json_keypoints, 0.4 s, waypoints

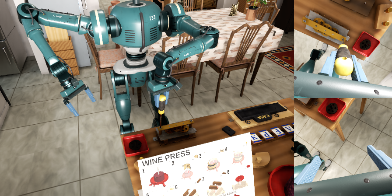R 339 -351 178, 36 37 -86, 71 -71 -1, 110. L 490 -10 240, 0 0 -100, 24 -97 0, 33. Base. Camera 1154 -261 816, -76 21 -61, 28 96 -1
{"right": {"points": [295.8, -395.2, 281.1, 292.7, -305.4, 178.4, 384.7, -397.3, 177.5]}, "left": {"points": [490.4, -9.4, 359.5, 496.1, -35.4, 239.6, 483.7, 15.8, 239.5]}, "base": [0.0, 0.0, 0.000]}

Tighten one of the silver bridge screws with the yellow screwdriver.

{"right": {"points": [295.9, -395.2, 280.1, 292.8, -305.2, 177.6, 384.6, -397.2, 176.5]}, "left": {"points": [492.4, -9.9, 360.4, 486.3, -18.9, 240.5, 494.4, -0.5, 240.4]}, "base": [0.1, -0.1, 0.000]}
